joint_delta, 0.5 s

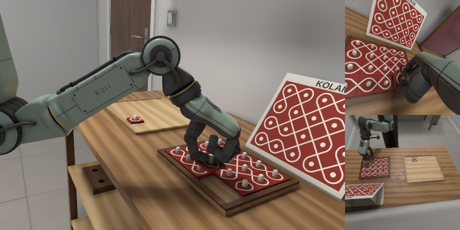R joints 40 2 122 -3 -87 5, 452 -303 58, 0 1 -100, 69 -72 -1, 0, tips 23 43 128, 25 69 130, 8 54 76, -13 51 68. Torso joints 583. Base. Camera 13 -619 340, 66 68 -31, 73 -68 7

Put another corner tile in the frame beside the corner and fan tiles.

R510499474491529509501t501505498i500496498m500500500r500499500
